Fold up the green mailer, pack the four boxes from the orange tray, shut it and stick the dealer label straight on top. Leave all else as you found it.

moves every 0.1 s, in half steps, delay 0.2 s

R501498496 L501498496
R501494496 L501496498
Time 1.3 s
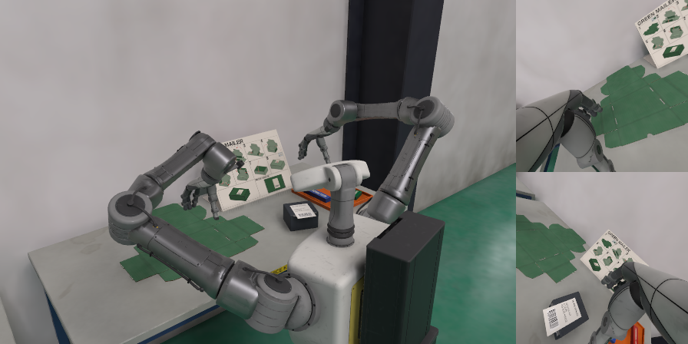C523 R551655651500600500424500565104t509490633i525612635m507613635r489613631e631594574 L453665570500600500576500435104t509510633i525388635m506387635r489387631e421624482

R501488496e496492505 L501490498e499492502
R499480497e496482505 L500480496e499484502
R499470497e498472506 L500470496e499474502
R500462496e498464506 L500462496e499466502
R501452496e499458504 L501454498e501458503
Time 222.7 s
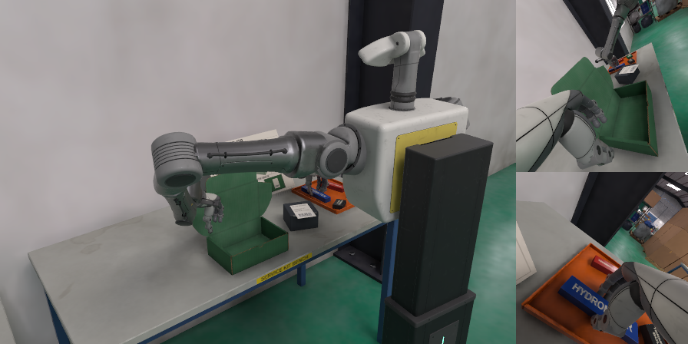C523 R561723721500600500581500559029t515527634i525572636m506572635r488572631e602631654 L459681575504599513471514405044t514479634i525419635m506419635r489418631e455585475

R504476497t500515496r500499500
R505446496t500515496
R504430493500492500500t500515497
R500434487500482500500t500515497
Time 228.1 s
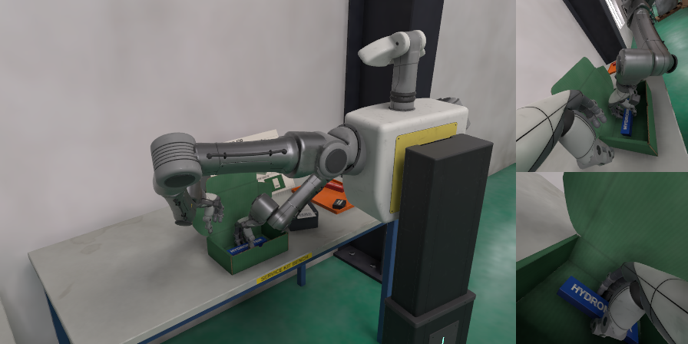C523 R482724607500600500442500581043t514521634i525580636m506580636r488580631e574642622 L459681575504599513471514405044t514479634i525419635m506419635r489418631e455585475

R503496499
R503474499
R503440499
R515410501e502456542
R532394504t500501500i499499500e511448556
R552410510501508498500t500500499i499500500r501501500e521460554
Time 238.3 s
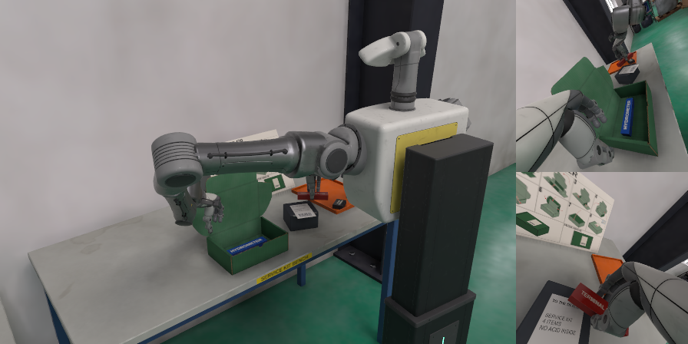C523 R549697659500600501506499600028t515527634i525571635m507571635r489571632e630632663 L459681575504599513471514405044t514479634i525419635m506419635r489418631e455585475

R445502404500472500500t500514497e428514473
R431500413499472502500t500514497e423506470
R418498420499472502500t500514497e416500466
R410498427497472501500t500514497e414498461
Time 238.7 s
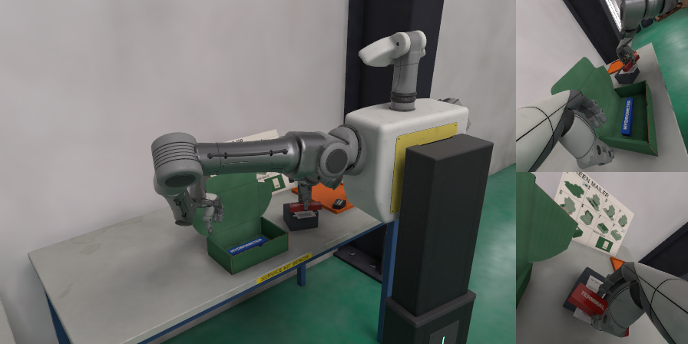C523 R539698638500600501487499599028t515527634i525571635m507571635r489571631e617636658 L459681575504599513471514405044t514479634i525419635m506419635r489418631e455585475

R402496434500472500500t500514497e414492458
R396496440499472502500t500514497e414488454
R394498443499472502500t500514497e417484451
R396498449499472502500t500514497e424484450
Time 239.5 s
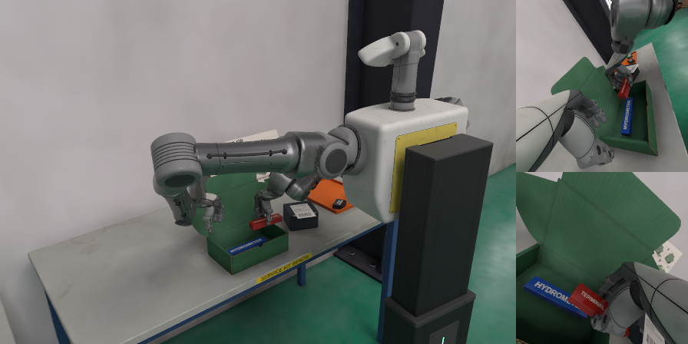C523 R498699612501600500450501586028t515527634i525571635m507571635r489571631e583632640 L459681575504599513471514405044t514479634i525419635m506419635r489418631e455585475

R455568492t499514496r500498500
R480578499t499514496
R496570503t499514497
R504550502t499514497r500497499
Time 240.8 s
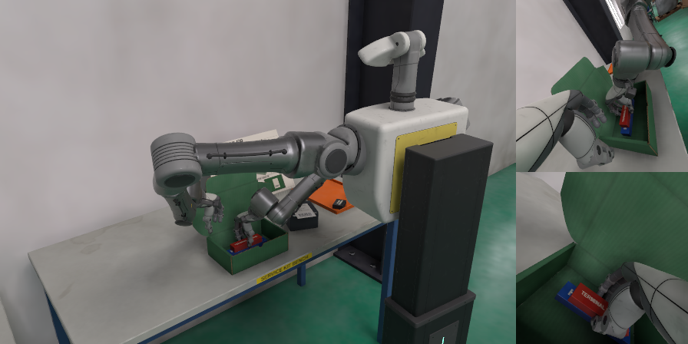C523 R482718607500600500441500581032t514525634i525573635m507573635r488573632e574640624 L459681575504599513471514405044t514479634i525419635m506419635r489418631e455585475

Rt500501500
hold
hold
hold
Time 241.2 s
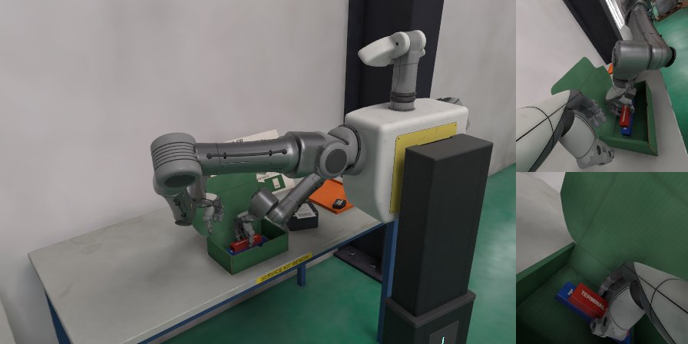C523 R482718607500600500441500581040t514522634i525579635m507579635r488579632e575640624 L459681575504599513471514405044t514479634i525419635m506419635r489418631e455585475

hold
R502498501
Re493494496
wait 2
R503464499
R507430499
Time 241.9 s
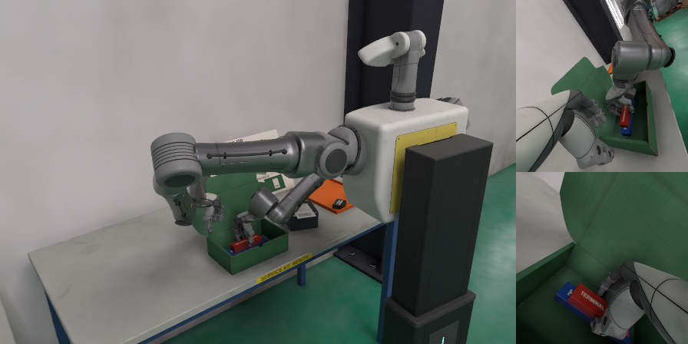C523 R482718607500600500441500581040t514523634i525579635m507579635r488579632e574640624 L459681575504599513471514405044t514479634i525419635m506419635r489418631e455585475

R532416504e511458547
R559426509t500498500i500502500m500502500r500501500
R579446517500496500500t500497500i500503500m500503500r500502500
R591472526501492498500t500499500i500501500m500501500r500501500e561486569
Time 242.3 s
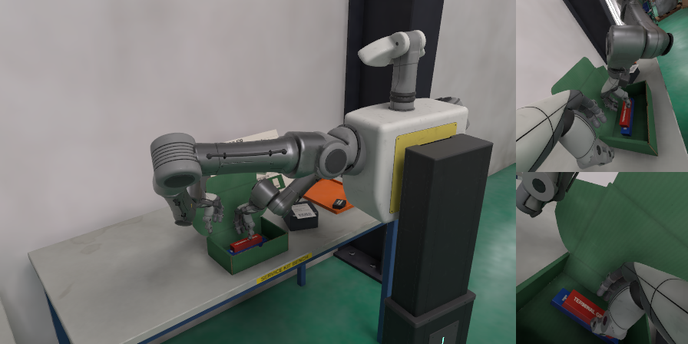C523 R484708607500600500441500581040t514523634i525579635m507579635r488580632e575635630 L459681574504599513471514405044t514479634i525419635m506419635r489418631e455585475

R601488536499490497500t499496500i500503500m500503500r500504500e571488570
R606492543499490497500t500498500i500501500m500501500r500502500e584486572
R611492551499490497500t499495500i500505500m500505500r500505500e595484572
R613494556499490497500t500499500i500501500m500501500r500501500e602480568
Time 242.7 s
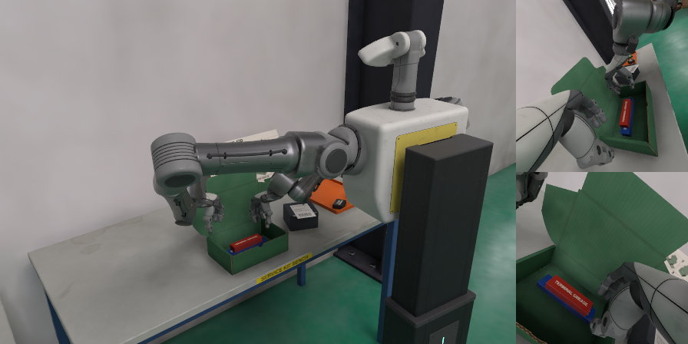C523 R501700612499600501438499578044t514521634i525581635m507581635r488581632e588631645 L459681575504599513471514405044t514479634i525419635m506419635r489418631e455585475

R611494564499490497500t499496500i500504500m500504500r500504500e607476562
R606496568499490497500t500499500i500501500m500501500r500501500e613472556
R599496574499490497500t499496500i500505500m500504500r500504500e613468547
R591496576500490500500t499495500i500505500m500505500r500505500e612464540
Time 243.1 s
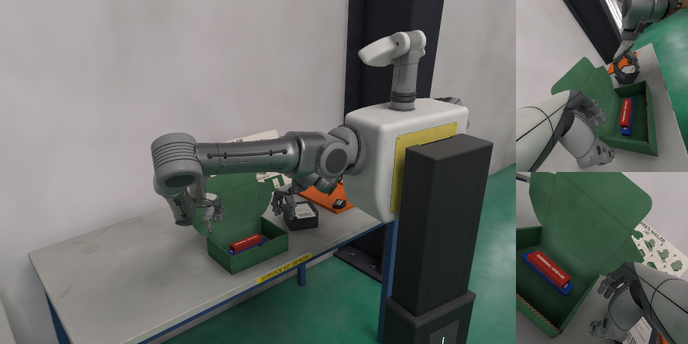C523 R523699624499600500432499574051t513517634i525584635m507584635r488585632e609627659 L459681575504599513471514405044t514479634i525419635m506419635r489418631e455585475

R584494581500492500500e608462531
R578492583498492499500e603458524
R575492584498494499500i500501500e600454517
R575494585500494500500
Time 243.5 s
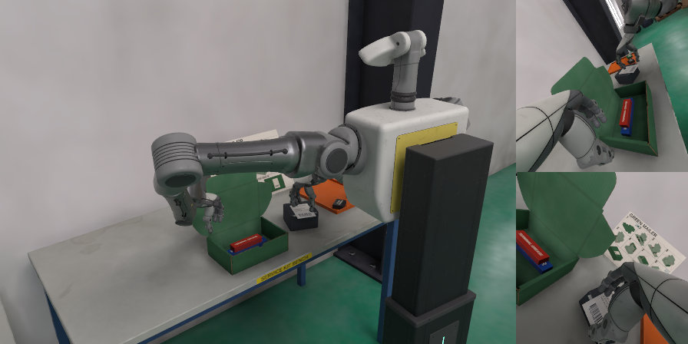C523 R541698639499600501427499569061t512512634i525590635m507590635r488590632e632621667 L459681575504599513471514405044t514479634i525419635m506419635r489418631e455585475

R575496585500494500500
R576498586500494500500e588462497
R575500584500494500500e581462493
R574504583500494500500e574470490
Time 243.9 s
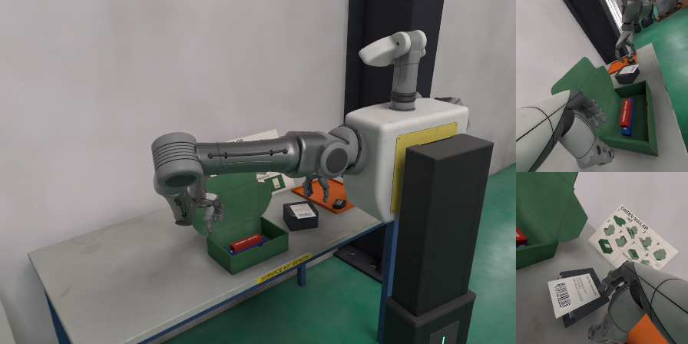C523 R556697657500600500424500565063t512511634i525590635m507590635r488591632e653612669 L459681575504599513471514405044t514479634i525419635m506419635r489418631e455585475

R574510583500494500500e568476487
R575514585500494500500e559476486
R575516584500492500500e551480486
R574518583500492500500e543486487
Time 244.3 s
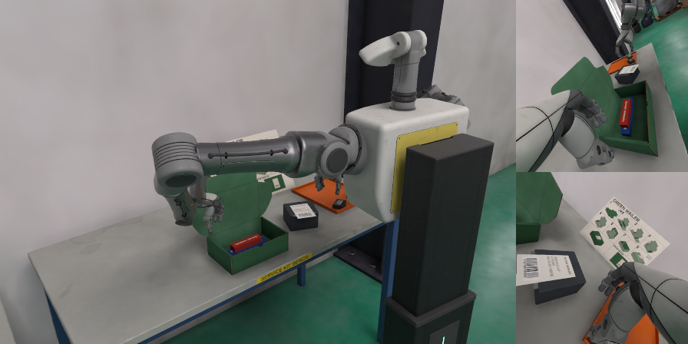C523 R571698674500600500421500561063t512511634i525590635m507590635r488591632e669606667 L459681575504599513471514405044t514479634i525419635m506419635r489418631e455585475

R574522583500494500500e533494488
R574526583500494500500e529500488
R574528583502494501500e517504493
R572530582501494503500
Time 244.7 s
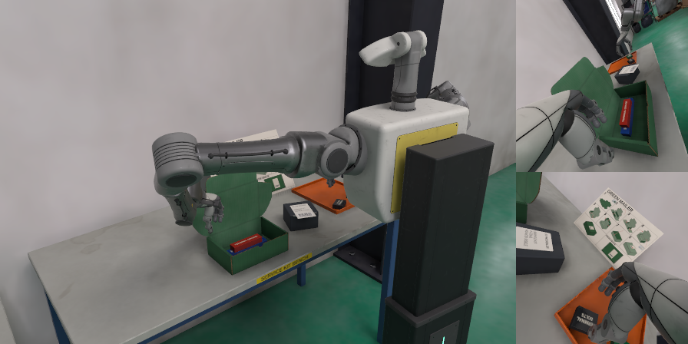C523 R586703691501600500418501557063t512511634i525590635m507590635r488591632e678602665 L459681575504599513471514405044t514479634i525419635m506419635r489418631e455585475

R572534582500494500500
R568532577500494500500
R544522549
hold
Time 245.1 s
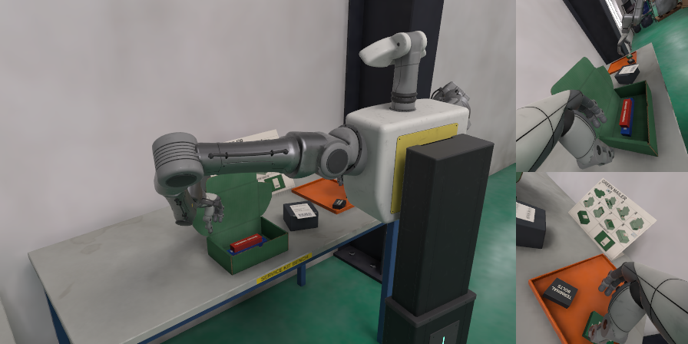C523 R600709708500600500415500553063t512511634i525590635m507590635r488591632e681603663 L459681575504599513471514405044t514479634i525419635m506419635r489418631e456585475

hold
hold
hold
hold
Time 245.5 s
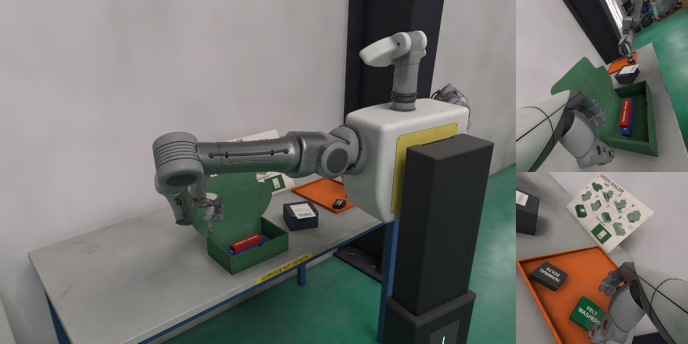C523 R606712715500600500414500552063t512511634i525590635m507590635r488591632e681605663 L459681575504599513471514405044t514479634i525419635m506419635r489418631e456585475

R499500497
R499500497
hold
hold
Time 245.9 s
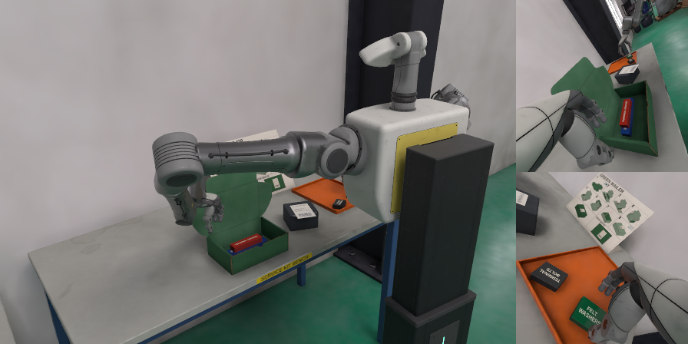C523 R605712715500600500414500552063t512511634i525590635m507590635r488591632e681605663 L459681575504599513471514405044t514479634i525419635m506419635r489418631e456585475

R501526498500502500500
R503552499
R503560499500502500500
R503544499502502501500
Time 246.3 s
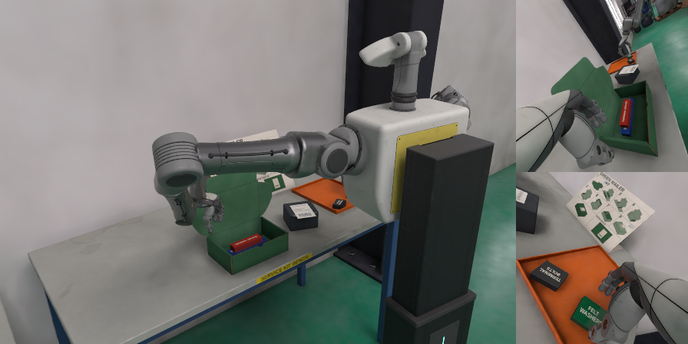C523 R605715714500600500415500552063t512511634i525590635m507590635r488591632e681606663 L459681575504599513471514405044t514479634i525419635m506419635r489418631e456585475

R502524496
hold
hold
Rt500501500i500498500m500498500r500498500
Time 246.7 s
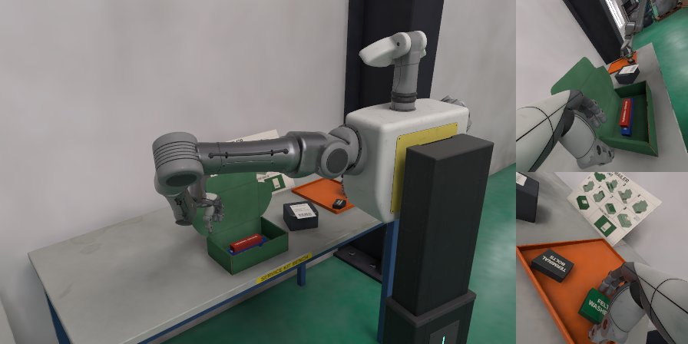C523 R605723715500600500415500553063t512511634i525590635m507590635r488591632e680616662 L459681575504599513471514405044t514479634i525419635m506419635r489418631e456585475

Rt501504500i500495500m500495500r500495500
hold
Rt501504500i500495500m500495500r500495500
Rt501504500i500495500m500495500r500495500
Rt501504500i500495500m500495500r500495500
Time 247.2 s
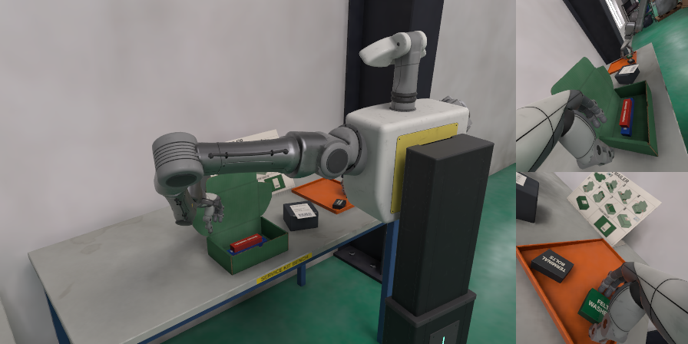C523 R605723715500600500415500553057t513514634i525587635m507587635r488587632e680616662 L459681575504599513471514405044t514479634i525419635m506419635r489418631e456585475

Rt501504500i500495500m500495500r500494500
Rt501504500i500495500m500495500r500494500
Rt500502500i500499500m499500500
Rt501508499i500497500m500500499r500498499
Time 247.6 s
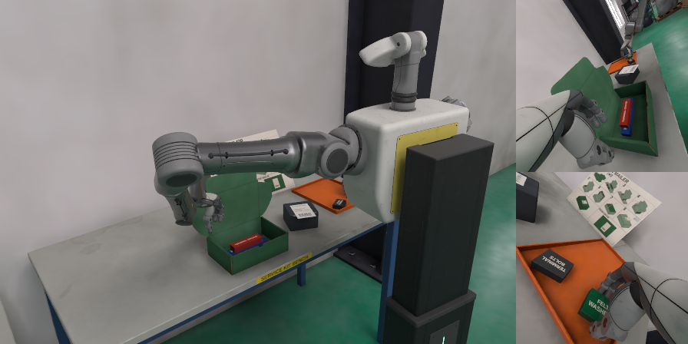C523 R605723715500600500415500553048t513517634i525581636m507581635r488581632e680616662 L459681575504599513471514405044t514479634i525419635m506419635r489418631e456585475

Rt501514498i499495499m500499499r500498499
Rt501516497i499493498m500497499r500497499
Rt501516497i499491498m500495499r500498499
Rt501515497
Rt501515498
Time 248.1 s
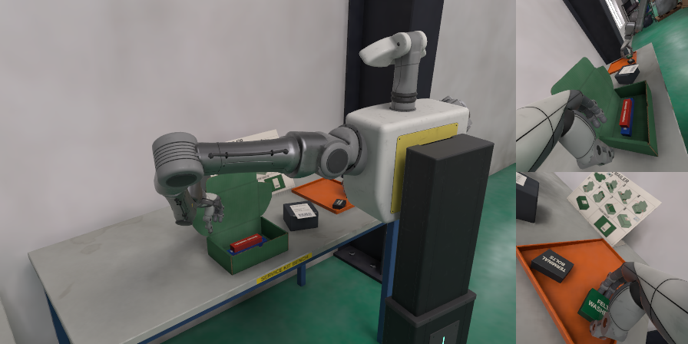C523 R605723715500600500415500553046t513519634i525580635m506581635r488580632e680616662 L459681575504599513471514405044t514479634i525419635m506419635r489418631e456585475

Rt501515498
Rt501515498
R501494498t501515498
R501468498t501515498
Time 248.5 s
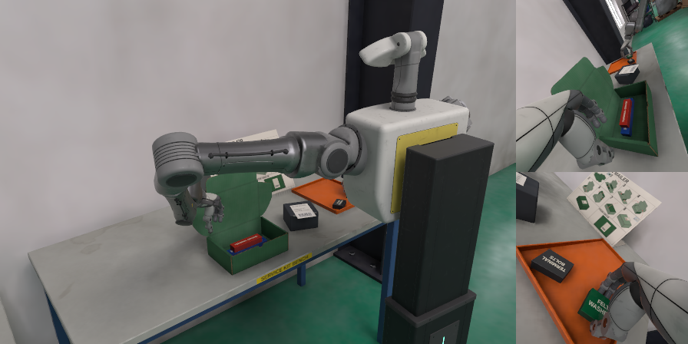C523 R605723715500600500415500553045t513519634i525580635m506580635r488580631e680616662 L459681575504599513471514405044t514479634i525419635m506419635r489418631e456585475

R501440498t501515498
R497434496500494500500t501515498
R493446487500488500500t501515498
R480456473500482500500t500515498
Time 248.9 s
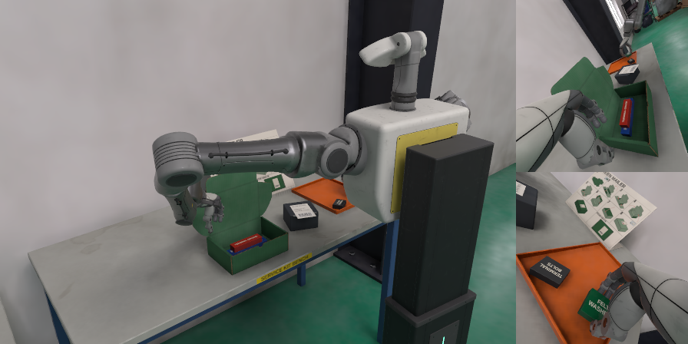C523 R605716715500600501415500553045t513519634i525580635m506580635r488580631e681611662 L459681575504599513471514405044t514479634i525419635m506419635r489418631e456585475

R466460457498478499500t500515498r501499500
R449462439498476499500t500515498
R435466422500476500500t500515498
R424468409500476500500t500515498r500498500
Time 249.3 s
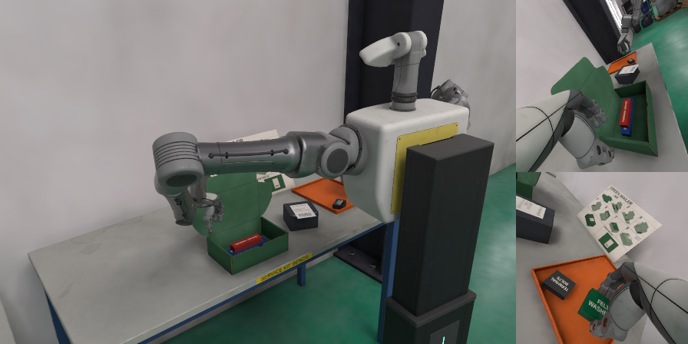C523 R600707708500600501409500541045t513519634i525580635m506580635r489580631e680601664 L459681575504599513471514405044t514479634i525419635m506419635r489418631e456585475

R418472399497476501500t500515498
R410474393497476501500t500515498
R407478389498476499500t500515498
R407480389500476500500t500515497e426490519
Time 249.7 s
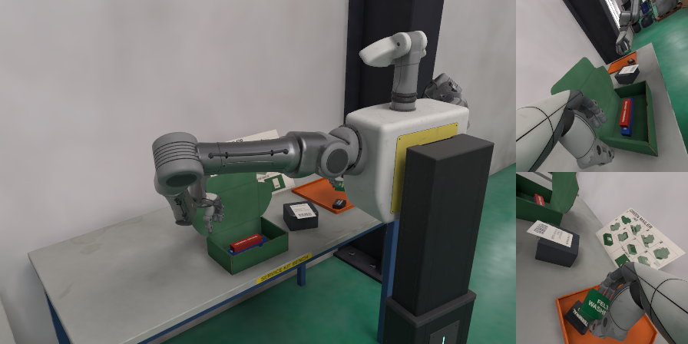C523 R584701690500600500403500525045t513519634i525580635m507580635r489580631e675595666 L459681575504599513471514405044t514479634i525419635m506419635r489418631e456585475

R409484390500476500500t500515497
R414488397499476502500t500515497
R419494402497474501500t500515498
R425498407499474502500t500515498
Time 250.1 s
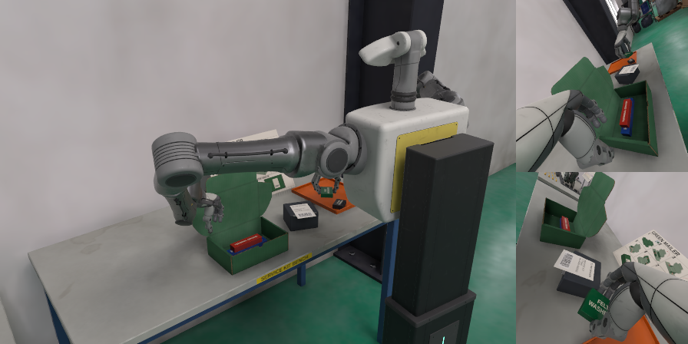C523 R565698667501600501400500509045t513519634i525580635m507580635r489580631e661593670 L459681575504599513471514405044t514479634i525419635m506419635r489418631e455585475

R427502411500476500500t500515498
R431504413500476500500t500515498
R430504415499476502500t500515498e401506494
R428500414499476502500t500515498e399506489
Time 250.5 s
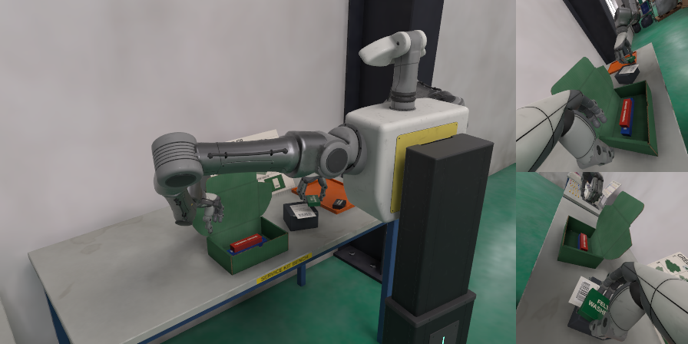C523 R549698649501600500400501491045t513519634i525580635m507580635r489580631e644595671 L459681575504599513471514405044t514479634i525419635m506419635r489418631e455585475

R425498415499478502500t500515498i500492499e396502483
R421496415499480502500t500515497e392504476
R417498417500480500500t500515497e388498467
R411496421500480500500t500515497
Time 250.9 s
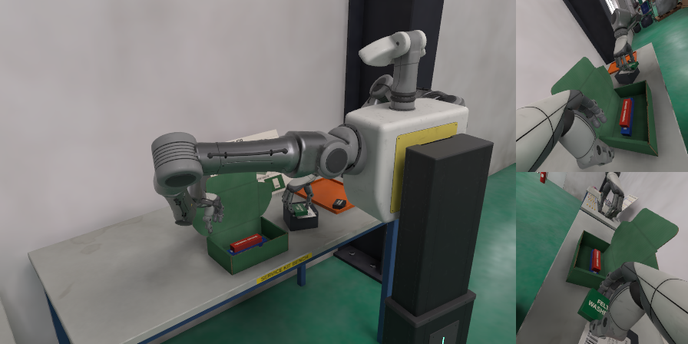C523 R533699631500600500403500475045t513519634i525580635m507580635r489580631e623595669 L459681575504599513471514405044t514479634i525419635m506419635r489418631e455585475

R407494423501480503500t500515497
R406494425501480503500t500515498
R408492426499480502500t500515498
R411494429499480502500t500515498
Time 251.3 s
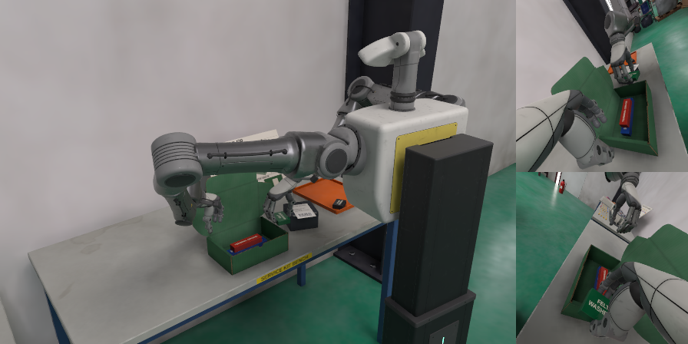C523 R514698615500600500408500461045t513519634i525580635m507580635r489580631e600595661 L459681575504599513471514405044t514479634i525419635m506419635r489418631e456585475

R416494432501480503500t500515498
R421494435501480503500t500515497
R430500440500482500500t500515497
R442526446500488500500t500515497
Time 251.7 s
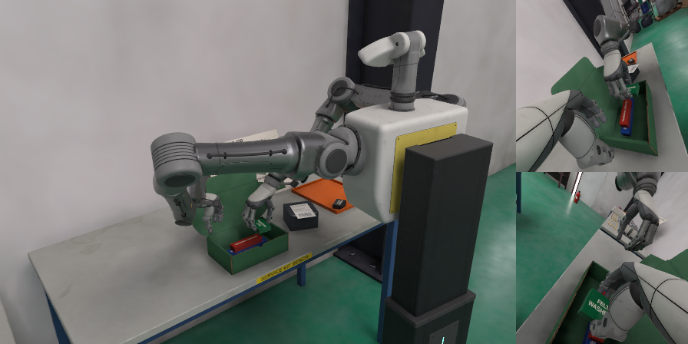C523 R496698601500600500414500448045t513519634i525580635m507580635r489580631e579592647 L459681575504599513471514405044t514479634i525419635m506419635r489418631e456585475

R456554458501494503500t500515498
R478566477t500515498
R497564494t500515498
R504556500t500515498
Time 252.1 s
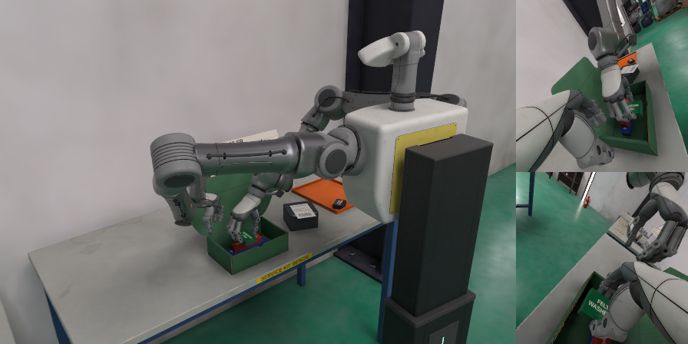C523 R484705591501600500419501441045t513519634i525580635m507580635r489580631e565595632 L459681574504599513471514405044t514479634i525419635m506419635r489418631e455585475

R504546500t500515498
R503526499t500515498
Rt500515497
Rt500515497
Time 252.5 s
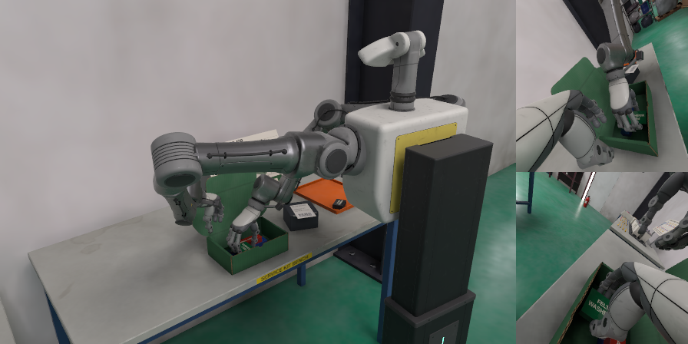C523 R484716591500600500419500442045t513519634i525580635m507580635r489580631e565607629 L459681575504599513471514405044t514479634i525419635m506419635r489418631e455585475

R504498500t500515497
Rt500515498
Rt500515498
R504498500t500515498
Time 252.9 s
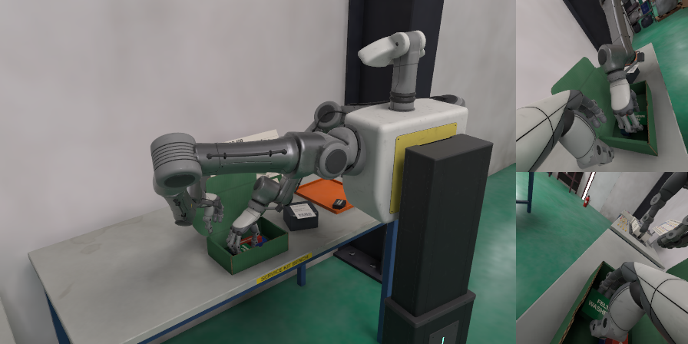C523 R484717591500600500419500442045t513519634i525580635m507580635r489580631e565608629 L459681575504599513471514405044t514479634i525419635m506419635r489418631e455585475

R506496501t500515498
Rt500515498
Rt500515497
Rt500515497
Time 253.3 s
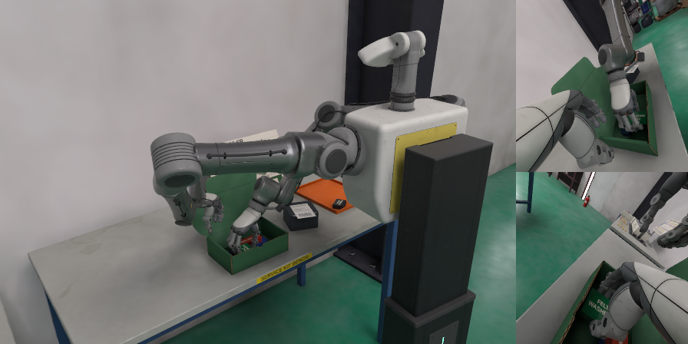C523 R484716591500600500419500442045t513519634i525580635m507580635r489580631e565608630 L459681575504599513471514405044t514479634i525419635m506419635r489418631e455585475

Rt500515497
R505502496t500515498
R508504493t500515498
R509510491t500515498
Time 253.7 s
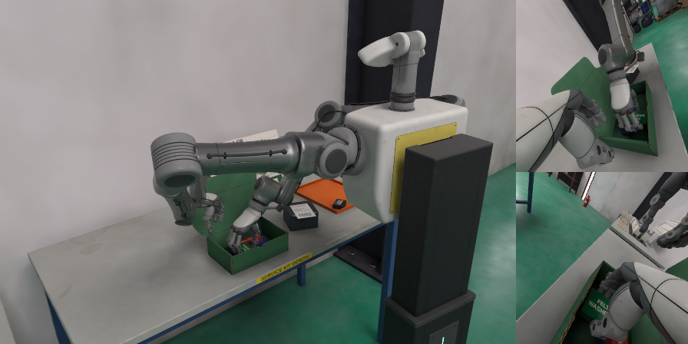C523 R484716591500600500419500442045t513519634i525580635m507580635r489580631e566608630 L459681575504599513471514405044t514479634i525419635m506419635r489418631e456585475

R507514495t501515498
R504520497t501515498
R503522499t501515498
R503520499t501515497
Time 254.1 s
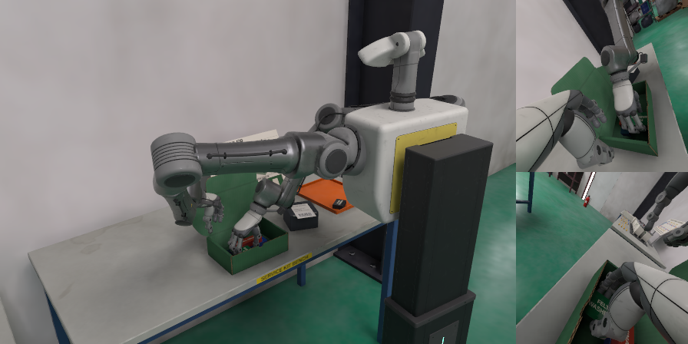C523 R485719590500600500419500442045t513519634i525580635m507580635r489580631e566611630 L459681575504599513471514405044t514479634i525419635m506419635r489418631e456585475

R502514501t501515497
R500508504t501515497
R498504508t501515498
R498500508t501515498
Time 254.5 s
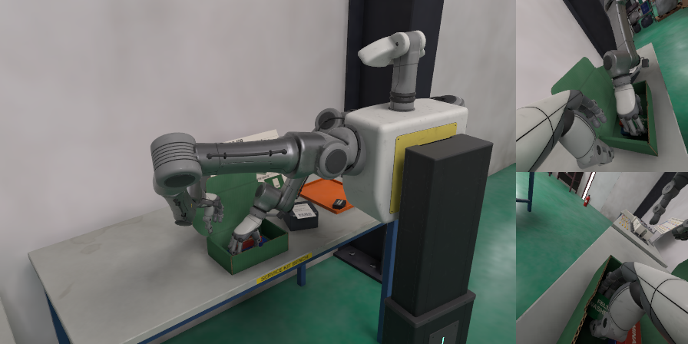C523 R485723590500600500419500442045t513519634i525580635m507580635r489580631e566614629 L459681575504599513471514405044t514479634i525419635m506419635r489418631e455585475

Rt501515498
Rt501515498
R503498499t501515498
Rt501515498
Rt500508499i500496499m500498500r500499500
Rt500500499i500499500m500499500r500499500
Rt500499500i500501500m500501500r500501500
hold
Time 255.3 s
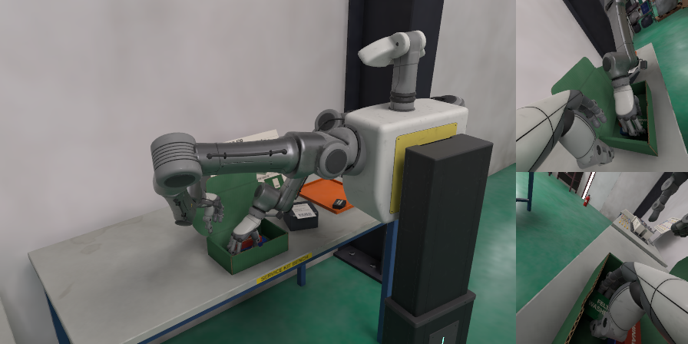C523 R484724591500600500419500442046t513518634i525580635m507580635r489580632e566615628 L459681575504599513471514405044t514479634i525419635m506419635r489418631e455585475

Rt500500501i500501500m500502500r500502500
Rt500499500i500502500r500502500
R503498499t499496500i500505500m500505500r500505500
Ri500506500m500505500r500506500
Rt500498500
Rm500502500
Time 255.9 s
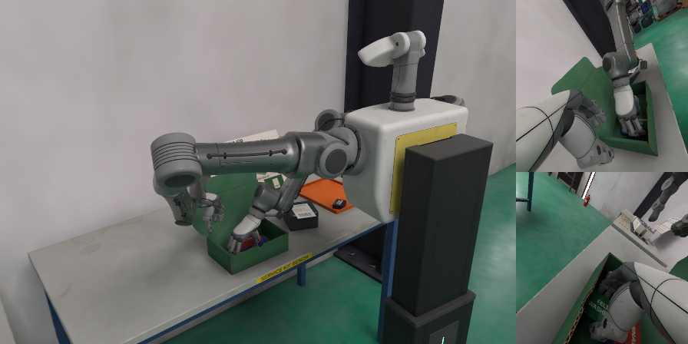C523 R484724591500600500419500442054t513514634i525584635m507584635r489584632e566615628 L459681575504599513471514405044t514479634i525419635m506419635r489418631e455585475

Rt500501500
Ri499500500
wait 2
R503464499
R506428501
R518398509
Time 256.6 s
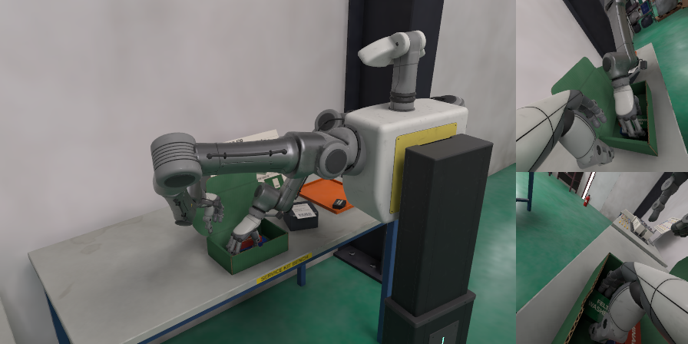C523 R484724591500600500419500442058t513514634i525588635m507587635r489588632e566615628 L459681575504599513471514405044t514479634i525419635m506419635r489418631e455585475

R531394519500504500500t500499500i500501500m500502500r500502500
R543422530498518499500
R555460536498534499500t500498500i500502500
R567484545498546499500t500498500i500502500m500502500r500502500e574518574
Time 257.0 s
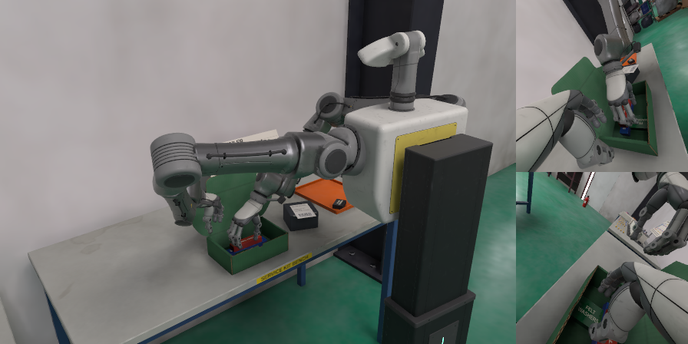C523 R486706593499600501418500443058t513514634i525588635m507588635r489588632e568599635 L459681575504599513471514405044t514479634i525419635m506419635r489418631e455585475

R576488552501552498500e582524571
R582492558500554500500t500498500i500503500m500502500r500503500e588530565
R589494563500554500500i500502500r500501500
R595496569500552500500t500497500i500503500m500503500r500503500
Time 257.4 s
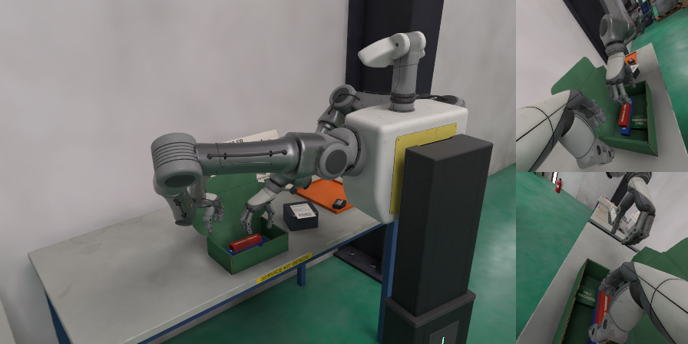C523 R499700602500600500405500469062t512512634i525590635m507590635r489591632e584600650 L459681575504599513471514405044t514479634i525419635m506419635r489418631e456585475

R597498573501552498500t500498500i500501500m500502500r500501500e597524548
R596498574501552498500t499497500i500503500m500503500r500503500e590512539
R594498575499552497500i500502500e589512532
R590498578499554497500t499497500i500503500m500503500r500503500e586512526
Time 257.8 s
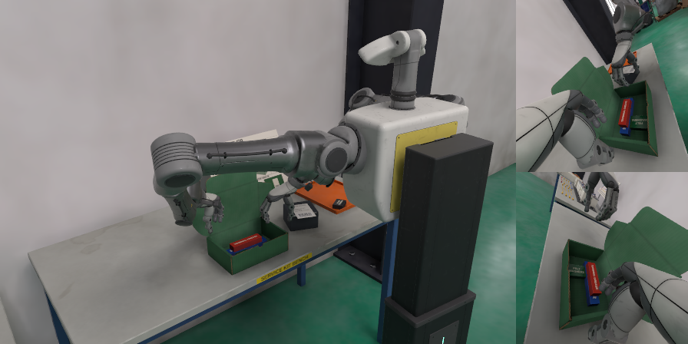C523 R517699616499600500400499506067t512510634i525593635m507593635r489593632e605606662 L459681575504599513471514405044t514479634i525419635m506419635r489418631e455585475

R585498578501554498500e580510520
R577496576501554498500t500498500i500502500r500502500e565502514
R569496574501552498500e556502510
R563496573501552498500e548498508
